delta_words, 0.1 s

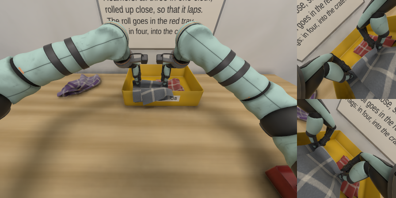R 66 237 395, -13 99 -1, -11 0 99, 0, tips 14 29 105, 18 40 105, 4 42 104. L -45 238 396, 12 99 -2, -13 -1 -99, 0, tips 13 -33 105, 18 -44 106, 5 -45 105. Base. Head 0 18. Camera 322, 0 64 77, 100 0 0

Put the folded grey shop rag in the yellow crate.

R down 12 away 13 tipaway 0t503530486i496481489m500495497 L down 12 away 13 tipaway 0t504471485i497520490m499508496 E500500
